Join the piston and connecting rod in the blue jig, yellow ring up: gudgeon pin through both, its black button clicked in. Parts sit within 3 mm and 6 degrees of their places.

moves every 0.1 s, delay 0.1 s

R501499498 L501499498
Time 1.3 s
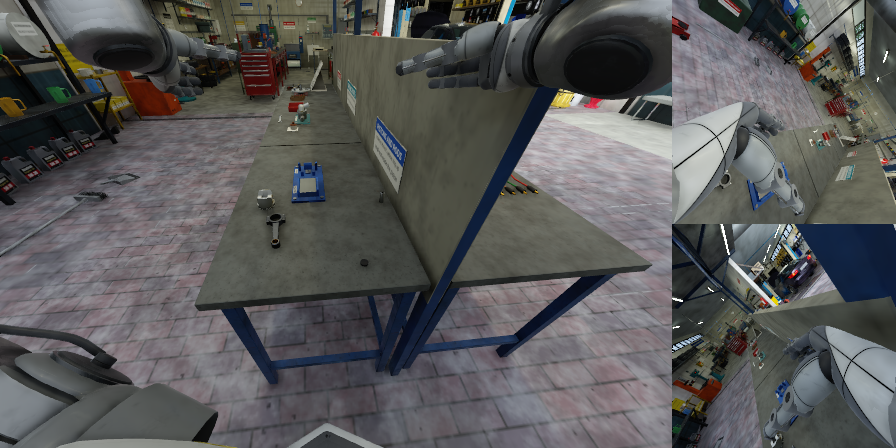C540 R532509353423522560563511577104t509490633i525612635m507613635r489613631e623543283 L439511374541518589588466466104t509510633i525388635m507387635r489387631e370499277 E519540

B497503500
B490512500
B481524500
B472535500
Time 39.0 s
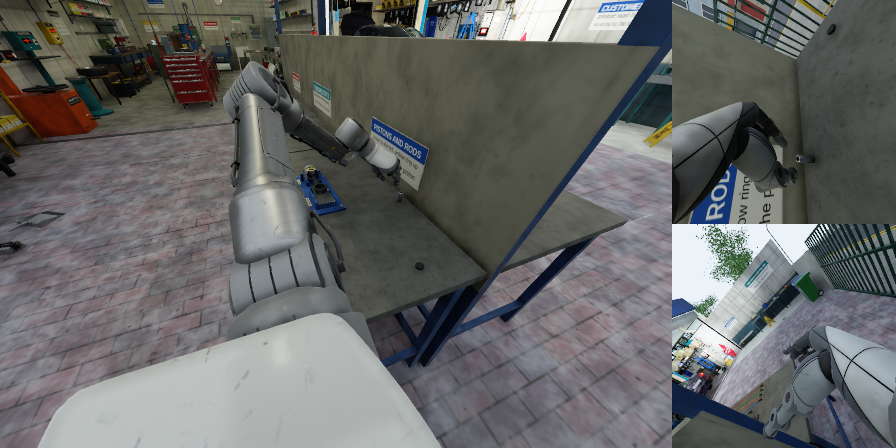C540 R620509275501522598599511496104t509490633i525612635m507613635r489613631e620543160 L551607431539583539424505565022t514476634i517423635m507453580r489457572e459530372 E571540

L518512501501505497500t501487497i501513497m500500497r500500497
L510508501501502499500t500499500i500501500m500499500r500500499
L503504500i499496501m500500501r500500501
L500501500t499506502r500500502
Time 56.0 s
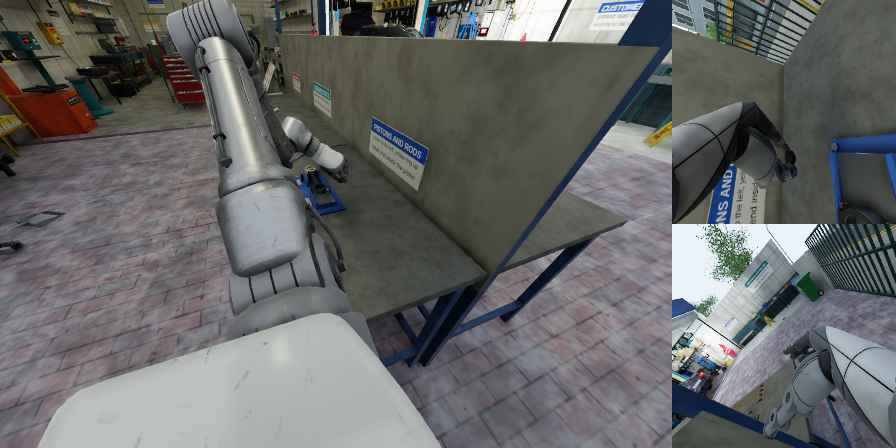C540 R620509275501522598599511496104t509490633i525612635m507613635r489613631e620543160 L498602434530582548412504548011t515471634i517435636m507451568r489453560e451505358 E571540

L461498551501482501500
L462498552501482501500
L463499551501481501500
L465502546501483500500
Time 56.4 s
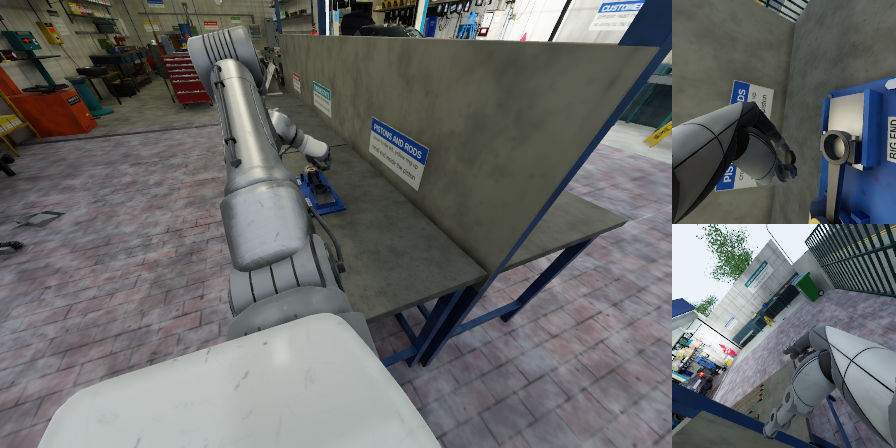C540 R620509275501522598599511496104t509490633i525612635m507613635r489613631e620543160 L482601456517582554403504524011t515471634i517435636m507451568r489453560e452514364 E571540

L470505540501485500500
L477509531501488501500
L484510521501491501500
L491509511
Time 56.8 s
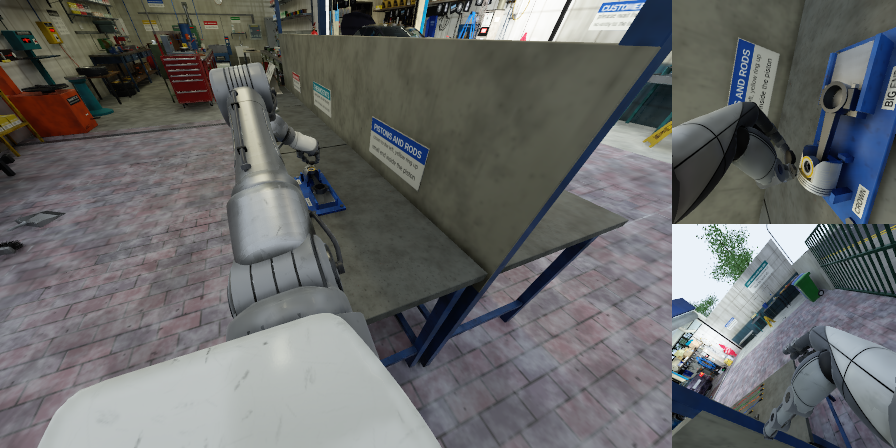C540 R620509275501522598599511496104t509490633i525612635m507613635r489613631e620543160 L472604469508582556400503509011t515471634i517435636m507451568r489453560e453523368 E571540

L496507504501498500500
Lt501490498i501509498
L499501499t501493498i501506498r500501501
Li501507498m499501502r500501502
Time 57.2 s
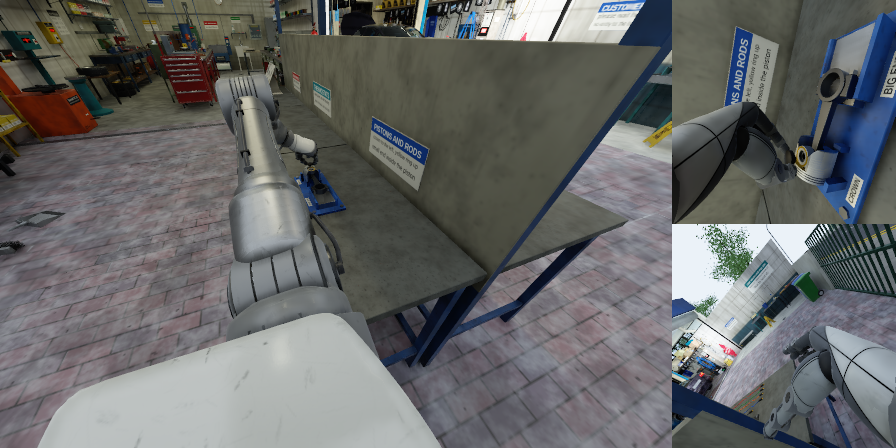C540 R620509275501522598599511496104t509490633i525612635m507613635r489613631e620543160 L470607472506582557400504506012t515471634i517435636m507451568r489453560e454528370 E571540

Lm499501503r500501503
hold
L500500498
L501502498
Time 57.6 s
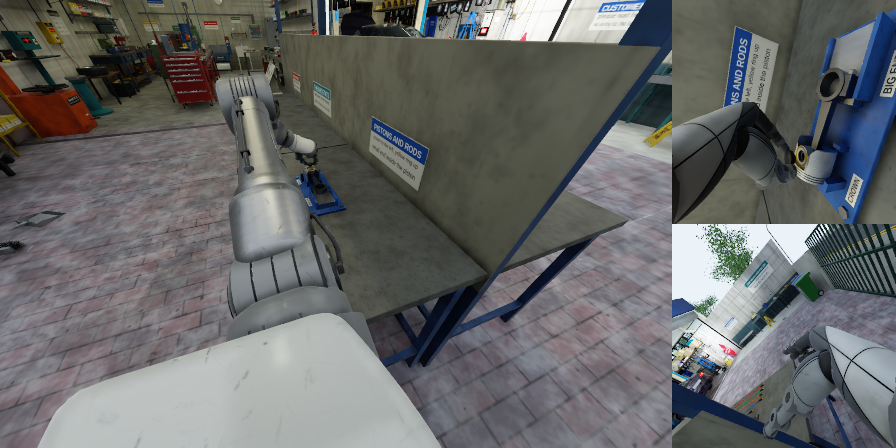C540 R620509275501522598599511496104t509490633i525612635m507613635r489613631e620543160 L470607472506582557400503506011t515471634i517435636m507452571r489454563e454528370 E571540

L501505499
L501507499
L501507499
L501506498499500500500
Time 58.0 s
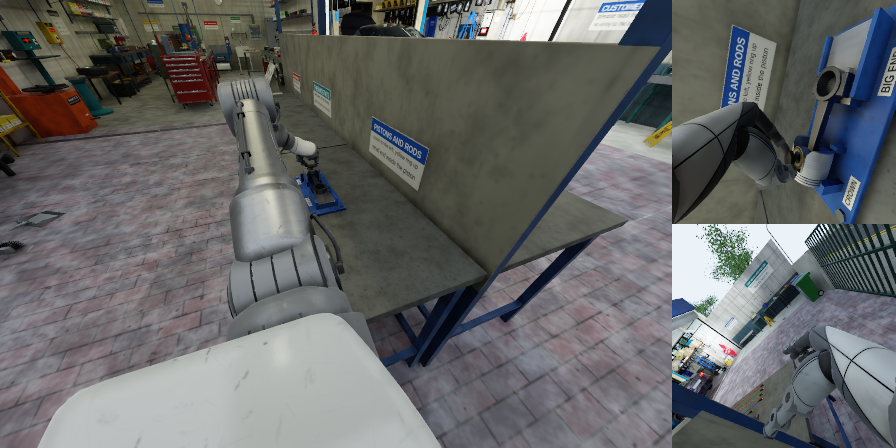C540 R620509275501522598599511496104t509490633i525612635m507613635r489613631e620543160 L471610472506582557400503506011t515471634i517435636m507452571r489454563e454530370 E571540

L500503498
L499501499
hold
Lt501492499i501508498m500500501
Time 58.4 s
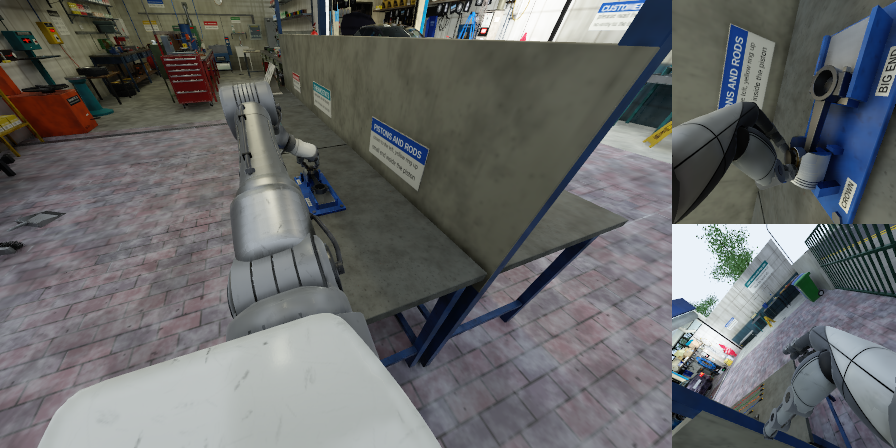C540 R620509275501522598599511496104t509490633i525612635m507613635r489613631e620543160 L471611472506582556400503506011t515471634i517434636m507453571r489454563e454531371 E571540

Lt501491499i501509498
Lt502490498i502510497m500500499r500500499
Lt501492499i501508498
L500501499t500498499i500503499m500500499
Lt500501500i500499500m500500501r500500501
Li500499500r500500501
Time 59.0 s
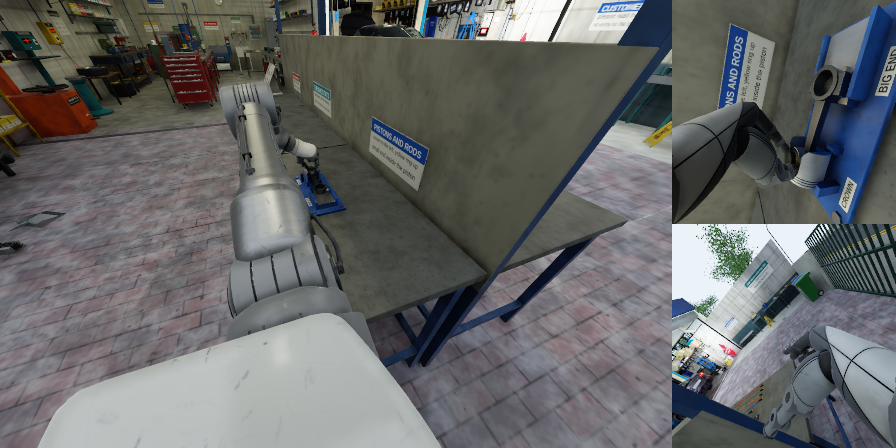C540 R620509275501522598599511496104t509490633i525612635m507613635r489613631e620543160 L471611472506582557400503506011t515471634i517434636m507452571r489454563e454531371 E571540

Lt500501500i500499500
L499498499t500502500
L499494499t499504500i499497500
L497489499497497500500t499508500i499492499m500500502r500501502
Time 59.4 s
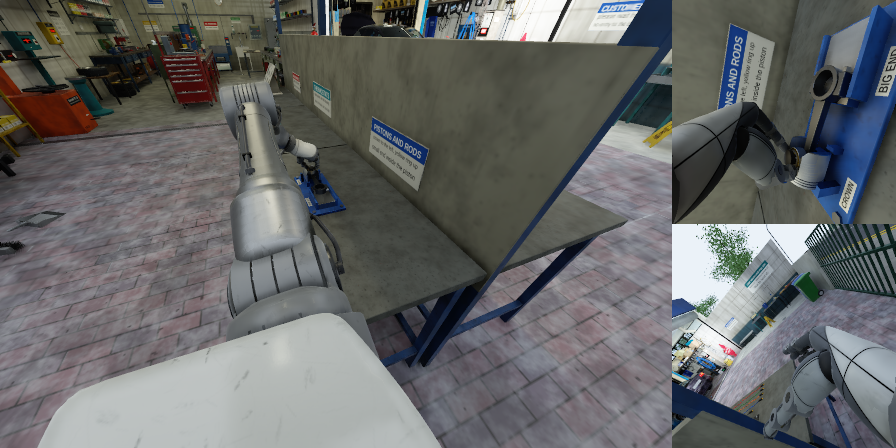C540 R620509275501522598599511496104t509490633i525612635m507613635r489613631e620543160 L471611472506582556400503506014t515473634i517432637m507452572r489454563e454531371 E571540

L494485498494493501500t499506500i500491499m500501505r500502505
L489488498488488501500t500502500m500501506r500501505
L486494498484485501500t500499500i500498500m500500505r500501505
L487501499485486501500t501497500
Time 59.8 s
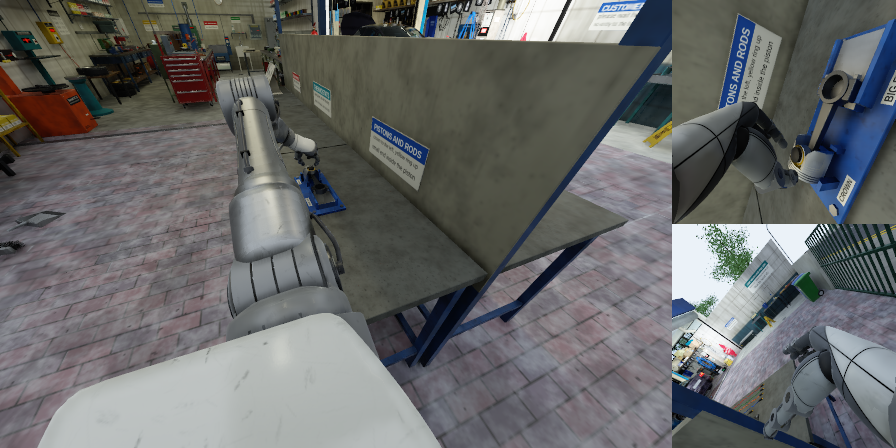C540 R620509275501522598599511496104t509490633i525612635m507613635r489613631e620543160 L468607472498589546400502493024t514478634i516423636m507453577r489456568e454530370 E571540

L490505499490489500500m500500502
L494507499495494499500t500498500r500500501
L497507498m500500501
L499510498t500499500
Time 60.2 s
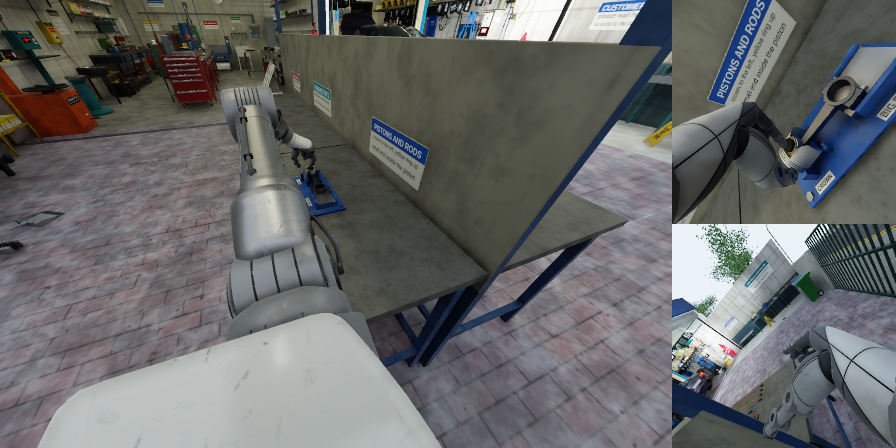C540 R620509275501522598599511496104t509490633i525612635m507613635r489613631e620543160 L464609471494594534402500480021t514476634i516423636m507453579r489457571e454533371 E571540

L499513498
L499515499i501501500
L499517499
Li502502500
